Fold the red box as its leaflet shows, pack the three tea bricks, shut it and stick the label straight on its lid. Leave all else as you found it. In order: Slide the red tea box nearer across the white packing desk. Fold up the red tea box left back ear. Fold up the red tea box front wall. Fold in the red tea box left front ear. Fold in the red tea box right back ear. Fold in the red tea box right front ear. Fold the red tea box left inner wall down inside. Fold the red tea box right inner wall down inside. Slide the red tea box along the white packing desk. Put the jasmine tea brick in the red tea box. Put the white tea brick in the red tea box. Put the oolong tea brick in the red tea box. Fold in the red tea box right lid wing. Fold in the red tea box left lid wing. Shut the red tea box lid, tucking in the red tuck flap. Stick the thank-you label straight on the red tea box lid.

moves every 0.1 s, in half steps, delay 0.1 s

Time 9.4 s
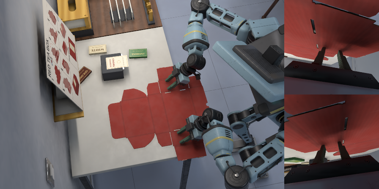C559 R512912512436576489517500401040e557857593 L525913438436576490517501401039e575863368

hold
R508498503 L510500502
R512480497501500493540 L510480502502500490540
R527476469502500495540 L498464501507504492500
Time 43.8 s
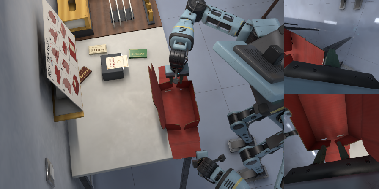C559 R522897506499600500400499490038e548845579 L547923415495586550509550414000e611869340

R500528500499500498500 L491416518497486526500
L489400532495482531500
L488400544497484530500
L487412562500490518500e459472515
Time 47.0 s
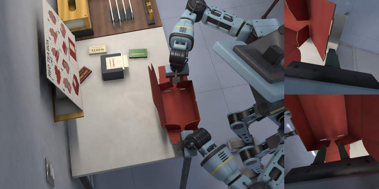C559 R522897506499600500400499491038e548845579 L522898418467592520510524404000e591857350

R500528500501500497493 L494464580555500509524
R500530500 L493474568554498512500
R503532501499498498486 L493494541543496511538
R504532500 L493510541542496509500e523536489
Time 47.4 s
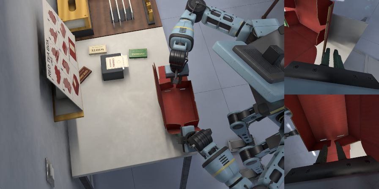C559 R522898506499600500400499491028e548845579 L522893431463580547509553416020e594862348

R504528500 L492516557543496511518
R503528501501500497500 L490520567538496510500
L490518571529498506500
R503526501 L491510564505498502500
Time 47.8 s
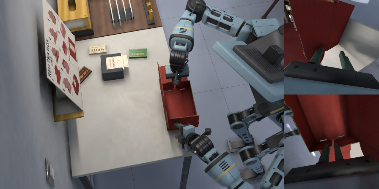C559 R522899506499600500400499490017e548846579 L520895442456559567507577436053e596872348

L490502554479500499506
L495504545460500495500e432460548
L494516529449496496496e432448553
L494520516444496498500
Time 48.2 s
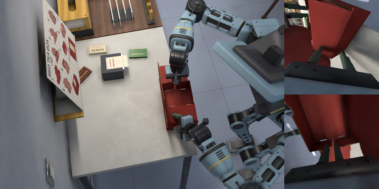C559 R522899506499600500400499490016e548846579 L519896453455566561508570429058e586871356

L495520507442496499494
L495524507445496500500
L494530505445496502496
L493536503451498504500
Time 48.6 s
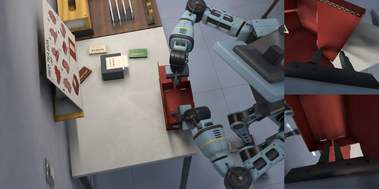C559 R523899506499600500400499490017e548846579 L519899455453584528510536407052e574860369

L490540503456498506493e467480560
L493540499467498505500
L495540498479500501490
L495536494488500499500
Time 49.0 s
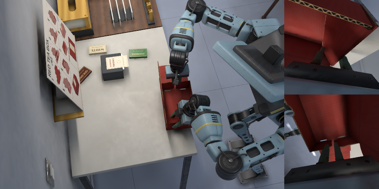C559 R523899506499600500400499490017e548846579 L518905455449586501511507401045e567855381

L496532495497500499488
L496526491
L497520490498500501490
L498512486497498499474
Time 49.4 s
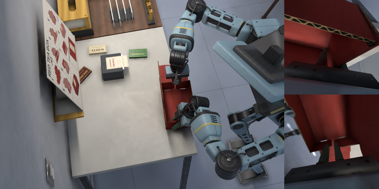C559 R523899506499600500400499490017e548846579 L518910454449586496510501401026e567858381

L498512486
L498510492498500501500
L497510490
hold
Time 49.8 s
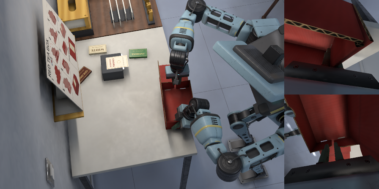C559 R523899506499600500400499490017e548846579 L518911452449586497509501400009e568858379

hold
L497518490498496501507
L497524490
L497530490
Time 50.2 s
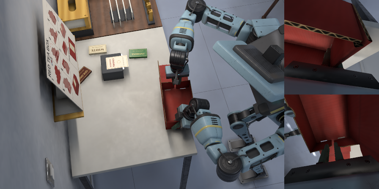C559 R523899506499600500400499490017e548846579 L518911452449586497509502400010e568858379

L497532490
L497532490496496500507
hold
hold
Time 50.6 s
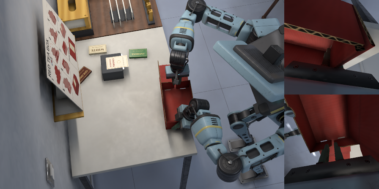C559 R523899506499600500400499490017e548846579 L518911452449586497509502400010e568859379

L497528490496496502510
hold
L496526491495498503500
hold
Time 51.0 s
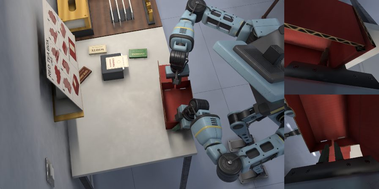C559 R523899506499600500400499490017e548846579 L518912452450587497510502401020e568859379

hold
L496516491495498504480
R501522502 L496510491e500496500
R501498502 L495510489
R500474504499496498483e504482505 L497510490e500500500
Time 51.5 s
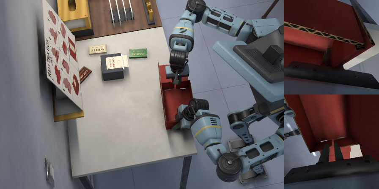C559 R523899506499600500400499490017e548846579 L518912452451587497510502400010e568858379

R504468513493480499500 L512506492495490504500e498502505
R508478530487464500500 L525506497496486506500e496500506
R513496551483450502500 L520506499496490506500e496500506
R516508570481442502500 L508512498e499506503
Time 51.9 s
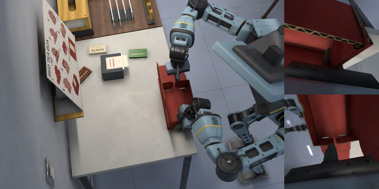C559 R524893510501600495403499476000e551844584 L521912452450586494515501401009e567858380

R515516582479440503500
R514526584480440505500
R510530586479440508500
R508534585478440510500
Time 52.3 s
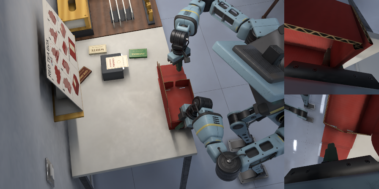C559 R528897527503598481423490437000e567851603 L522912452450586493516501401009e567858380

R504540582477440513500
R500546578478440515500
R494550565479442517500
R488556550478446519500
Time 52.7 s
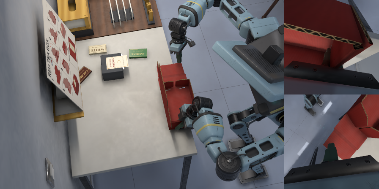C559 R529905545505594467459472413000e584856614 L522912452450586493516501401009e567858380

R490558525480452518500
R493556503482456518500
R498550486484462517500
R500542478487470515500
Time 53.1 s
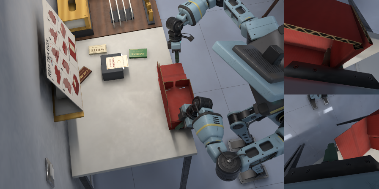C559 R527916552507590456494457410000e588859616 L522912452450586493516501401009e567858380

R500524482493482508500
hold
hold
hold
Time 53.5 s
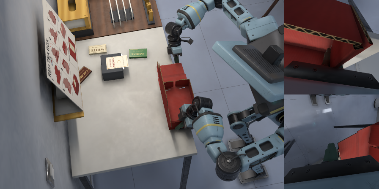C559 R527923548509586451514450415000e587860615 L522912452450586493516501401009e567858380

hold
hold
R500500500
hold
R500500500
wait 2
R505494491500502500500
R507484483500504500500
R507450481
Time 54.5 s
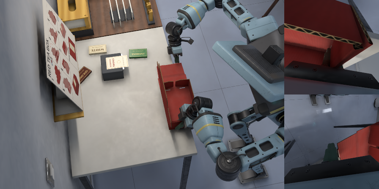C559 R528922548508587451513450414000e587860616 L522912452450586493516501401009e567858380

R502422477499500503500e498480501
R482436480499504507500
R458464482498508514500
R440480482496512520500
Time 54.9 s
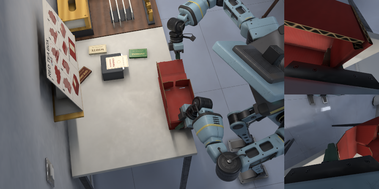C559 R527910544504587450513450414000e587857616 L522912452450586493516501401009e567858380

R431482482496514524500
R434476478496514524500
R443466474497512521500 L499512498497500504500
R463458465498510514500
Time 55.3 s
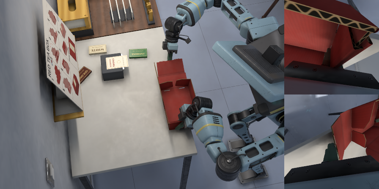C559 R513905540485584448513450414000e583857614 L522912452451587492516501401009e567858380

R483454459499506507500
R494470474500502504500
R497492490
R500502500
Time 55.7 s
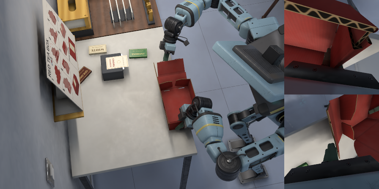C559 R508896533476583449513450414000e579856612 L522912451451587492517501401009e567858380

hold
hold
hold
R497480475500498500500
R496464451497498499524e468486480
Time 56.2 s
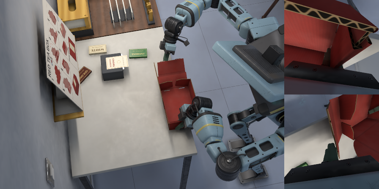C559 R508896533476582449513450414000e579856612 L522912452451587492516500401009e567858380

R498474454484500499500
R502496468469502500540
R508512461460504499530
R510516442456504497524
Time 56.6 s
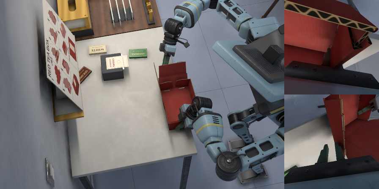C559 R508891524476576439513440421029e577856611 L522912452451587492516501401009e567857380

R512518432461504497500
R511516430470504497500
R510508438494502501500e472498483
R509500449520500504506e458480472
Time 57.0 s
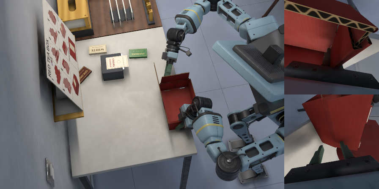C559 R511895510475556421509420441053e577861610 L522912452451587492516501401009e567857380

R510504460539500508500
R506518471552502511496
R499522485556502515500
R497520493555504518494
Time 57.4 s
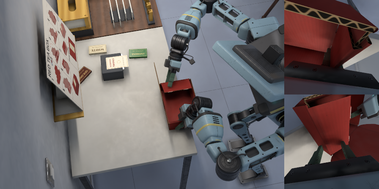C559 R512896502471572437513437423059e567856603 L522912452451587492516500401009e567858380

R497524493553504517500 L497510499
R493530495548504517496e449476440
R492538497544502519500e454478438 L497510499
R492544497540502519493e459492438
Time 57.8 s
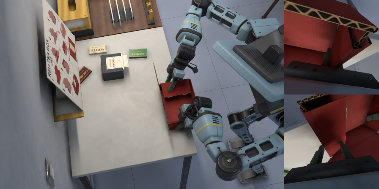C559 R512899501459586469516473405050e556850592 L522912451451587492517500401009e567858380

R491544500531502514500
R494544501520500508490
R493536503509500505500
R495532504502498499490
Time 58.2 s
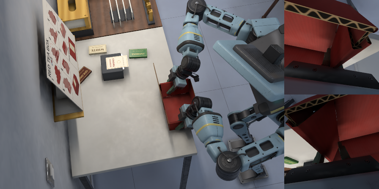C559 R511906502449586491516499401038e550849582 L522912451452587492517500401009e567857380

R493524508499500498490
R495518507498500501490
R494510512498500501471
R494508512
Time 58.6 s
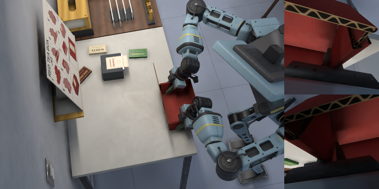C559 R510910504449586492517500401023e550851584 L522912451452587492517500401009e567857380

hold
R496508502
hold
hold
R496516502502502499507
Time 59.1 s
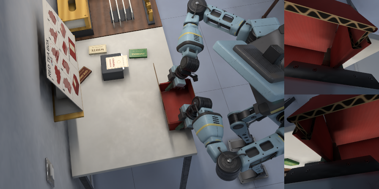C559 R510910505449585491517500401009e551851585 L522912451452587492517500401009e567857380

R496522502
R496526502
R496528502
hold
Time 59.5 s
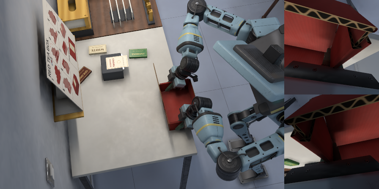C559 R510911505449586492517500401010e551851585 L522912451452587492517500401009e567857380

R496526502498500501500
hold
hold
hold
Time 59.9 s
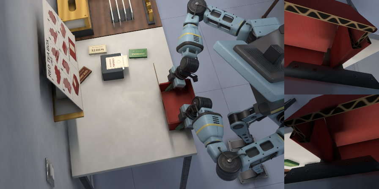C559 R510911505450586492517500401010e551851585 L522912451452587492517500401009e567857380

hold
R496524502499500503510
hold
hold
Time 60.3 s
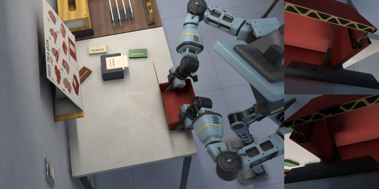C559 R510911505450586492516500401010e551852585 L522912451452587492517500401009e567857380

hold
hold
hold
hold
